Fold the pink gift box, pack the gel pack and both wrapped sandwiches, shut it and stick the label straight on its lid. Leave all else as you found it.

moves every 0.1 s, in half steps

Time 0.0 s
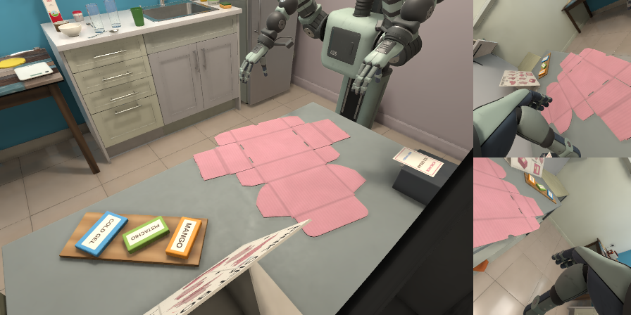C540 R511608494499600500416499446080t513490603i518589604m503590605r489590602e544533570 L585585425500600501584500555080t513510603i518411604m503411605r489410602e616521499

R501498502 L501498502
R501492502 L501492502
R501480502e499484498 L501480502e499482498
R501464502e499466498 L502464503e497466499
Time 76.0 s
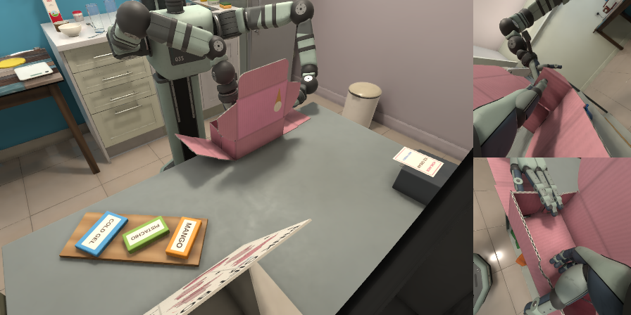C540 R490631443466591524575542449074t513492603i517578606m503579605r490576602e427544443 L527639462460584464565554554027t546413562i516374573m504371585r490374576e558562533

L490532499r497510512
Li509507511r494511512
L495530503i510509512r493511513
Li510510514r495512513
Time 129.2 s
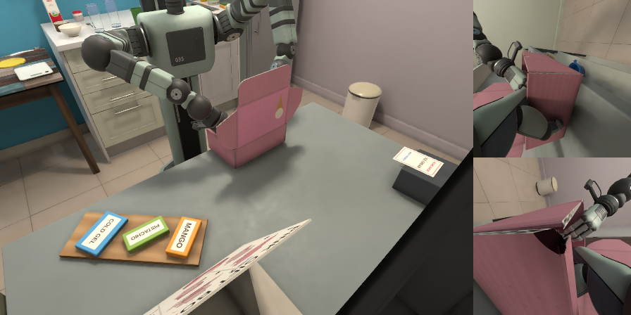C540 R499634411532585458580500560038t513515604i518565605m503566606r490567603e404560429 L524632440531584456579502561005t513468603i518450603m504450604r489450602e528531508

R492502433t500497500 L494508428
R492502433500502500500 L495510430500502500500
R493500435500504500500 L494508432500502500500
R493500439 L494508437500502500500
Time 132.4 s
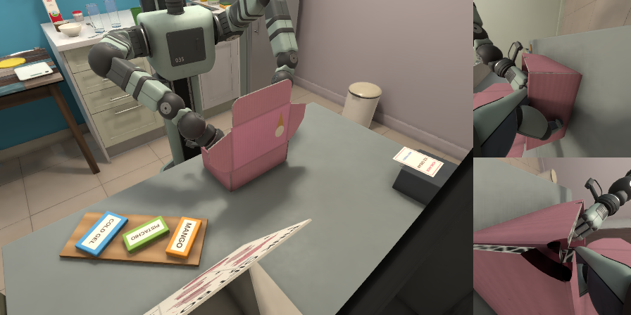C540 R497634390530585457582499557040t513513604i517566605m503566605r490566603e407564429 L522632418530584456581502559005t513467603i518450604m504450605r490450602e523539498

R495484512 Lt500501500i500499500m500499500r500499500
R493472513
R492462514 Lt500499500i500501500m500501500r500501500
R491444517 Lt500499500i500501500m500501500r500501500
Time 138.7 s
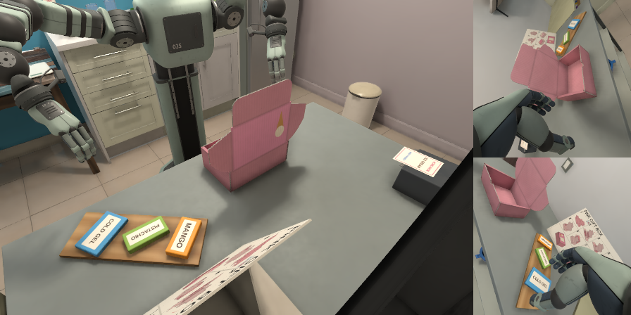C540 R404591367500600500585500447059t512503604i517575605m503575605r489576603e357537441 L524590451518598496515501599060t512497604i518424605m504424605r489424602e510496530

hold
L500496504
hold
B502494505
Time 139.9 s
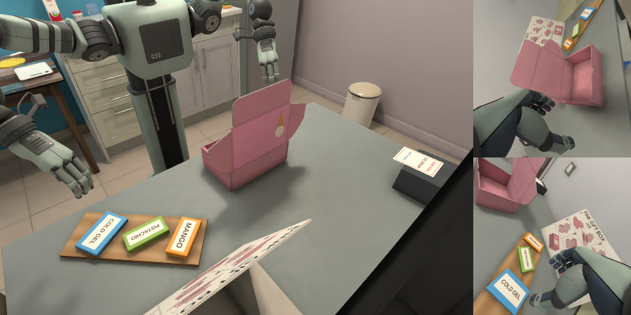C540 R413592340500600501592500461059t512503604i517575605m503575605r489576603e354537407 L517589443519598500499500600060t512497604i518424605m504424605r489424602e491496520

hold
hold
hold
hold
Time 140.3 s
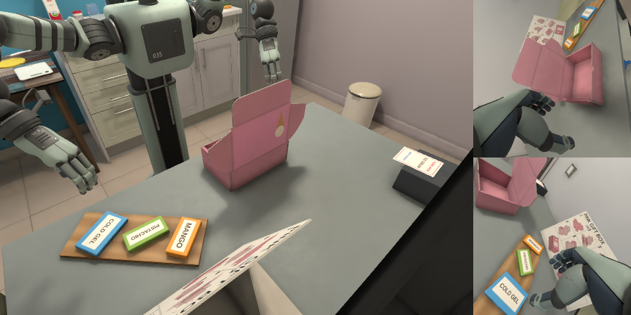C540 R414590342500600500592500462059t512503604i517575605m503575605r490576603e355537407 L519589445518598499498501600060t512497604i518424605m504424605r489424602e491496520

hold
hold
hold
hold
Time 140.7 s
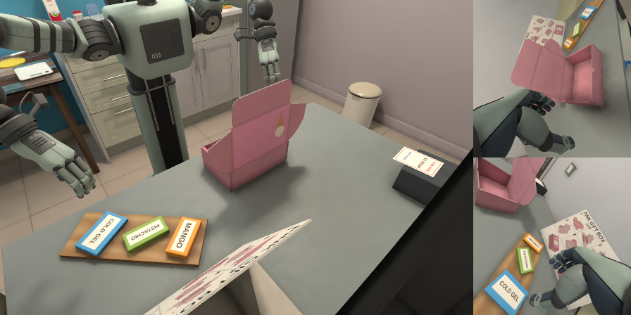C540 R414591341500600500592500462059t512503604i517575605m503575605r489576603e355537407 L518589443518598500499501600060t512497604i518424605m504424605r489424602e491496519

hold
R499510503t500499500i500501500m500501500r500501500
R499526503
R501542502t500495500i500504500m500504500r500504500
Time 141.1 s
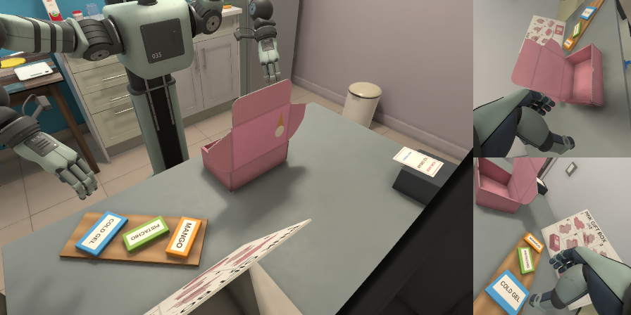C540 R414594341500600500592500462061t512503604i517576605m503576605r489576603e354538407 L518589444518598499498501600060t512497604i518424605m504424605r489424602e491496519

R501558502t500499500i500501500m500501500r500501500
R502568503t500496500i500504500m500504500r500504500
R502570503t500499500i500501500m500501500r500501499
R501566502t500495500i500505500m500505500r500505500
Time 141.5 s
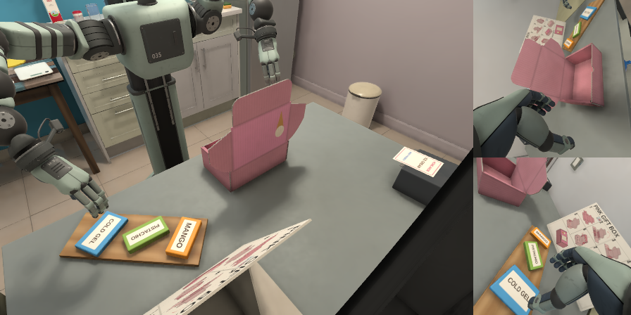C540 R414608341500600500592501462068t512499604i518579605m503579605r489580602e353544405 L518589444518598499498501600060t512497604i518424605m504424605r489424602e491496519

R499562503t500495500i500505500m500505500r500505500
R500546504499498498500i500504500
R500530504
R499512503
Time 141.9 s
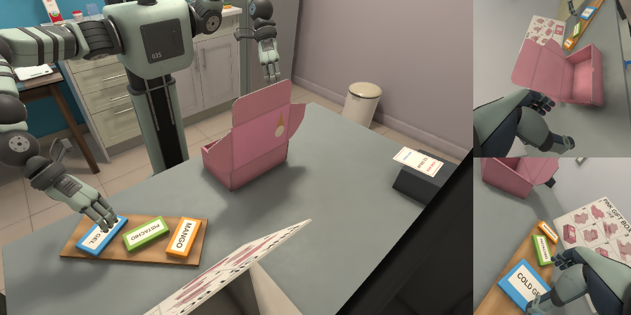C540 R414619341500600500593500463077t512494604i518584605m503584605r489584603e353549404 L518589444518598499498501600060t512497604i518424605m504424605r489424602e491496519

R501502502
hold
hold
hold
hold
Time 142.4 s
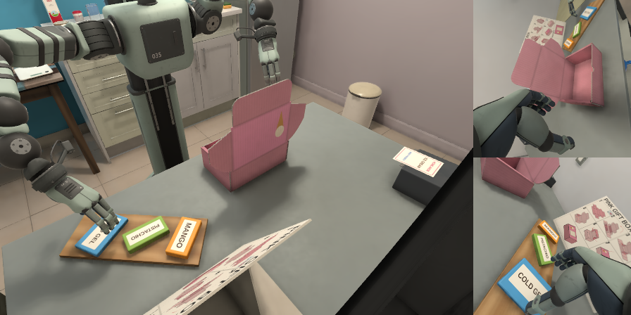C540 R414620341500600500593500462077t512494604i518584605m503584605r489585603e354549404 L518589444518598499498501600060t512497604i518424605m504424605r489424602e491496519

R497508504
R497520502
R496534500500498500500
R495544498t500502500r500499500
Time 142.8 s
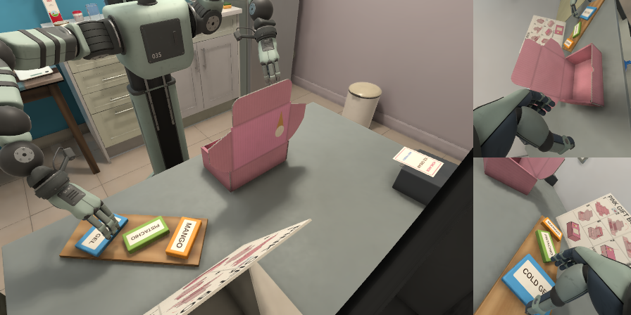C540 R413626340500600500593500463077t512494604i518584605m503584605r489585603e354551403 L518589444518598499498501600060t512497604i518424605m504424605r489424602e491496519

R496542500500498500500t500501500i500499500m500499500
R498532501t500502500i500498500m500498500
R499522503t500502500i500499500m500499500r500497500
R499512503t500507501i500497500m500498500
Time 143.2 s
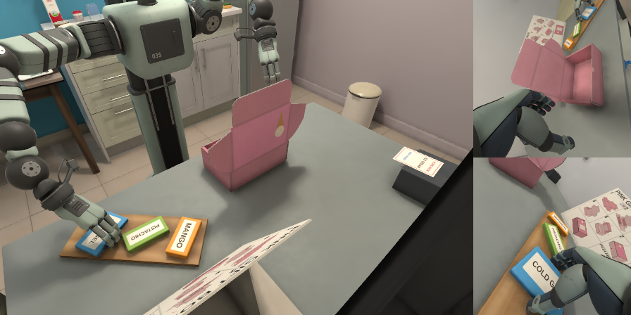C540 R413633340500600500593500464074t512496604i518583605m503583605r489583602e356555402 L518589444518598499499501600060t512497604i518424605m504424605r489424602e491496519

R501504502t500501500i500499500r500500499
Rt500503500i500499500r500498500
Rt500499500m500498500r500499500
Rt500501500i500499500r500498500
Ri501500500m500499500r500496500
Rt500507501i500497501m500498501r500495500
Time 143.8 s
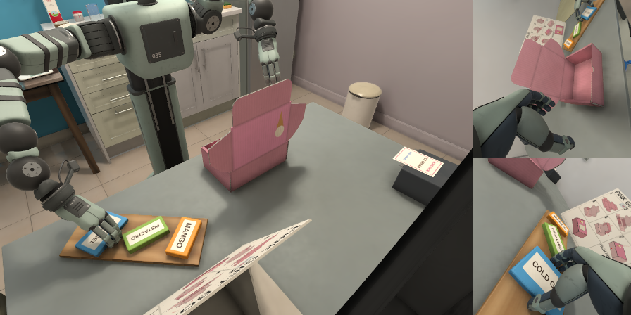C540 R413633340501600500593499464070t512498605i518580606m503581605r489580602e356555402 L518589444518598499498501600060t512497604i518424605m504424605r489424602e491496519

Rt500512501i500495501m500496501
Rt501514501i499493501
hold
Rm500496500
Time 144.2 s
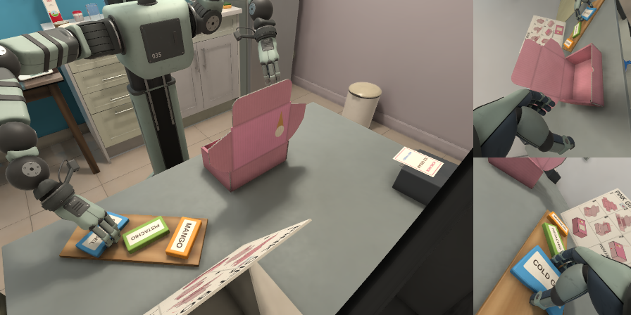C540 R413633340500600500593500464060t513505605i517575607m503580606r489576602e356555402 L518589444518598499499501600060t512497604i518424605m504424605r489424602e491496519

Rt500509500r500499500
Ri500498500m500497500
Rt500508500i500497500m500497500r500498500
Rt500508499
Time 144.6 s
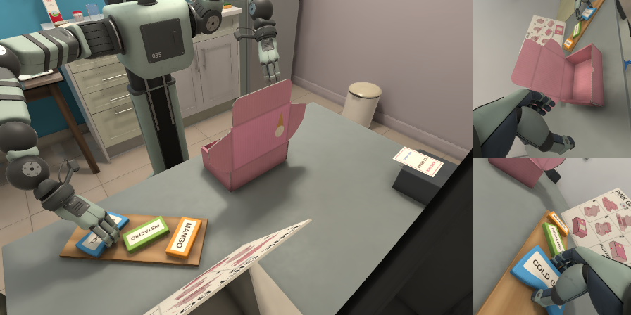C540 R413633340500600500593500464054t513508606i517574607m503577605r490575602e356555402 L518589444518598499498501600060t512497604i518424605m504424605r489424602e491496519

Rt501508499i500497500m500497500r500498500
Rt501508499i500496500r500498500
Rt501509499i500494499m500495500r500495500
Rt500509499i500493499m500494500r500494500
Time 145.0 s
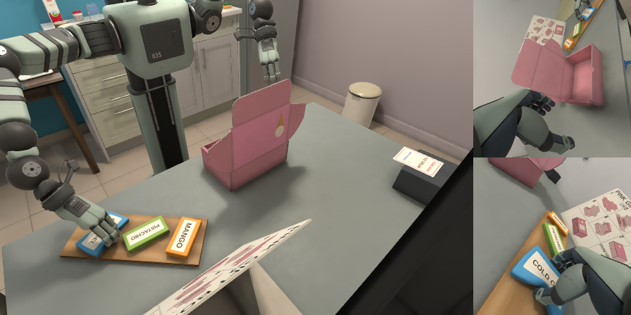C540 R413633340500600500593500464048t513513605i517572606m503574605r490573602e356555402 L518589444518598499498501600060t512497604i518424605m504424605r489424602e491496519

Rt500509499i500493499m500494500r500494500
Rt500511498i500492499m500493499r500494500
Rt500510498i500492499m500492499r500494500
Rt501510498i500492499m500493499r500494500
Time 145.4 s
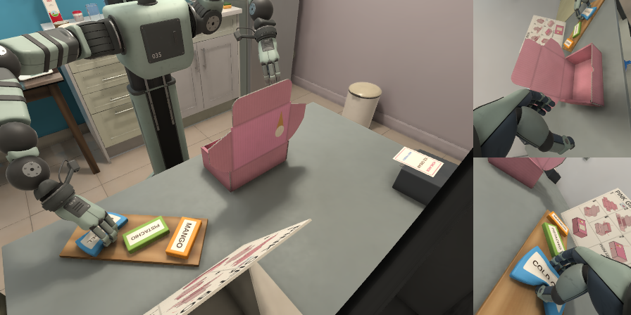C540 R413633340500600500593500464035t513518604i517565605m503567605r489566602e356555402 L518589444518598499498501600060t512497604i518424605m504424605r489424602e491496519

Rt501510498i500493499m500495500r500494500
Rt500509498i500493499m500495499r500494500
Rm500496500
Rt500507499i500494500m500496500r500496500
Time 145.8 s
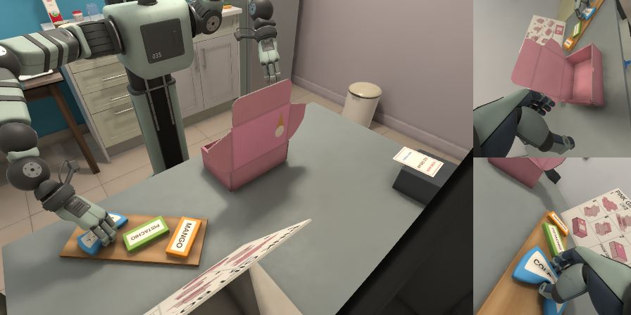C540 R413633340500600500593499464026t513524603i517562605m503562604r489561603e356555402 L518589444518598499498501600060t512497604i518424605m504424605r489424602e491496519

Rt500507499i500493499m500497500r500496500
Rm500496500
Rt500507498i500493499m500496499r500496499
Rt500508498i500494499m500496499r500496499
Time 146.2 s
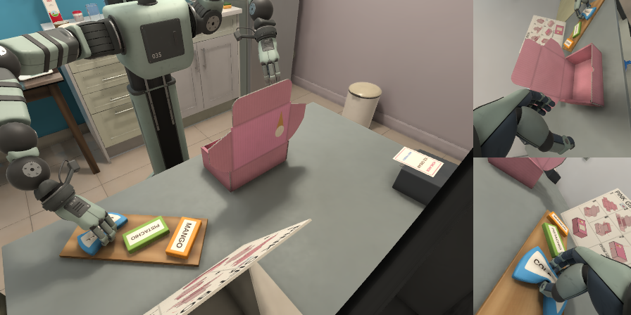C540 R413633340501600500593499464022t514525603i517559605m503561605r489559603e356555402 L518589444518598499498501600060t512497604i518424605m504424605r489424602e491496519

hold
Rt500507499m500497500r500496500
R497498504t500505499
R497488504t500504499i500496500
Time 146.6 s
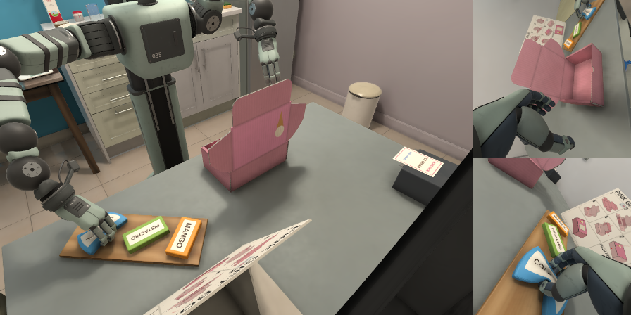C540 R413633340500600500593499464020t514526603i517559605m503559605r489558603e356555402 L518589444518598499498501600060t512497604i518424605m504424605r489424602e491496519

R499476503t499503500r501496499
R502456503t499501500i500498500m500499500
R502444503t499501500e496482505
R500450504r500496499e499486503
